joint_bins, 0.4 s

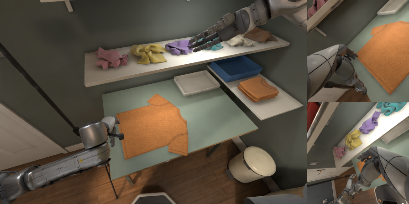R joints 52 72 -27 101 -67 69 -95, 565 -181 1382, -19 93 -32, 76 -6 -64, 104, tips 9 -10 133, 25 112 135, 6 113 135, -11 113 131. L joints 17 44 -59 135 1 -89 72, 460 167 963, 0 0 -100, -100 0 0, 104, tips 9 10 133, 25 -112 135, 6 -113 135, -11 -113 131. Torso joints 883. Base. Camera 132 -6 1577, 65 -4 -76, -6 -100 0

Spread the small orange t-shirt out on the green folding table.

88 106 131 141 188 76 247 255 128 128 128 128 128 128 128 128 128 128 128 128 128 128 128 128 128 128 128 255 128 128 128 128 128 128 128 128 128 128 128 128 128 128 128 128
